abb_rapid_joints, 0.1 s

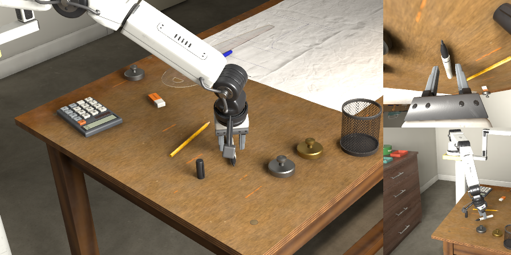R joints -31 88 38 20 62 -117, 595 353 28, -23 21 -95, -68 -73 0, 32. Camera 1405 -488 777, -64 57 -51, 70 71 -8
MoveAbsJ [-30.6,87.8,37.6,19.9,61.6,-116.9], vmax, fine, tool0;
g_MoveTo 32.5;

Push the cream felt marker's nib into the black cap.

MoveAbsJ [-30.5,90.1,35.3,19.8,61.6,-117.0], vmax, fine, tool0;
